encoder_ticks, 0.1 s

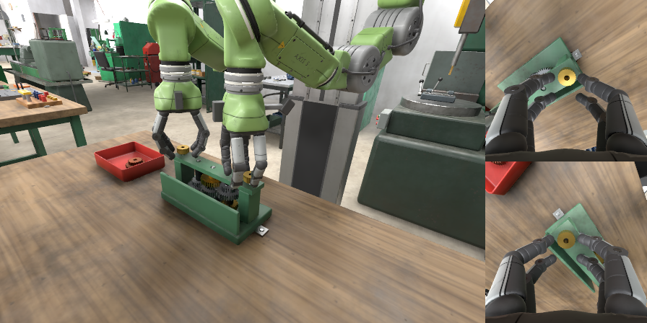R joints -14 -4 60 52 127 139 -2, 518 -91 963, 0 0 -100, -79 61 0, 35, tips 18 -25 147, 18 26 147, -18 25 146, -18 -25 147. L joints -15 3 48 61 122 145 11, 524 80 964, -1 0 -100, 59 81 -1, 34, tips 18 25 147, 18 -25 147, -18 -24 146, -18 25 147. Torso joints 800. Base. Camera 832 311 1176, -72 -54 -44, -61 79 3
1890,2003,2731,2642,3489,3630,2027,35,18,-25,147,18,26,147,-18,25,146,-18,-25,147,1879,2079,2594,2738,3439,3700,2173,34,18,25,147,18,-25,147,-18,-24,146,-18,25,147,800,0,0,2048

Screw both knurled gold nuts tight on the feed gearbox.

1882,1961,2794,2608,3506,3604,1730,35,18,-26,147,18,26,147,-18,25,147,-18,-25,147,1892,2107,2532,2787,3413,3734,2452,34,18,25,147,18,-26,147,-18,-25,146,-18,25,146,800,0,0,2048
